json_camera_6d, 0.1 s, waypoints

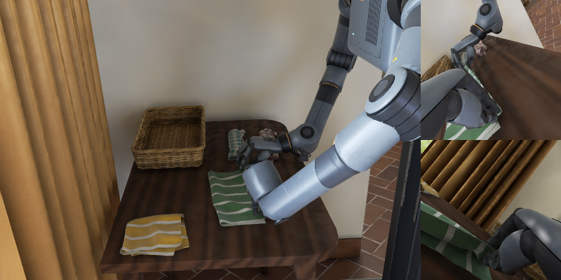R 103 84 1343, -61 74 28, -79 -54 -28, 0, tips 15 40 124, 24 49 124, 6 52 126, -13 49 121. L 147 189 1107, 5 83 55, -8 55 -83, 0, tips 15 -45 123, 24 -51 125, 6 -51 126, -13 -49 121. Base. Camera 648, -4 -92 -40
{"right": {"position": [0.103, 0.084, 1.343], "rotation": [0.058, 0.395, -0.917, -0.790, -0.543, -0.284], "gripper": 0.000, "thumb": [0.015, 0.040, 0.124], "index": [0.024, 0.049, 0.124], "middle": [0.006, 0.052, 0.126], "ring": [-0.013, 0.049, 0.121]}, "left": {"position": [0.147, 0.189, 1.107], "rotation": [0.995, -0.001, -0.095, -0.079, 0.554, -0.829], "gripper": 0.000, "thumb": [0.015, -0.045, 0.123], "index": [0.024, -0.051, 0.125], "middle": [0.006, -0.051, 0.126], "ring": [-0.013, -0.049, 0.121]}, "base": [0.000, 0.000, 0.000]}

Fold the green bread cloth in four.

{"right": {"position": [0.104, 0.084, 1.343], "rotation": [0.058, 0.395, -0.917, -0.790, -0.544, -0.283], "gripper": 0.016, "thumb": [0.017, 0.026, 0.124], "index": [0.026, 0.066, 0.125], "middle": [0.006, 0.065, 0.125], "ring": [-0.015, 0.069, 0.121]}, "left": {"position": [0.147, 0.190, 1.105], "rotation": [0.995, -0.001, -0.096, -0.079, 0.553, -0.829], "gripper": 0.013, "thumb": [0.018, -0.031, 0.123], "index": [0.026, -0.068, 0.124], "middle": [0.006, -0.067, 0.125], "ring": [-0.015, -0.066, 0.122]}, "base": [0.000, 0.000, 0.000]}
